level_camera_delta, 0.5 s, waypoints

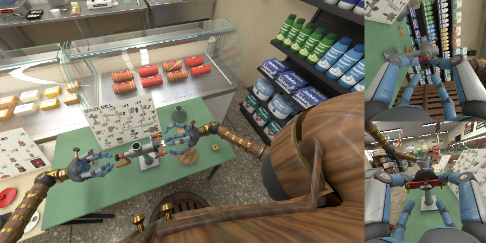R -73 712 350, -94 0 -33, -20 79 58, 96, tips 0 -58 179, 58 0 179, 0 58 179, -57 0 179. L -389 713 242, 94 0 34, -18 -84 51, 52, tips 0 36 179, 36 0 179, 0 -36 179, -36 0 178. Base. Camera 900, 0 82 57, 100 0 0

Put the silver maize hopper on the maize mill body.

R503498504500500500492t500506500i495500500m500494500r505500500 L500500500500500500499t500500499i500499500m500500500r500500500 B500500500
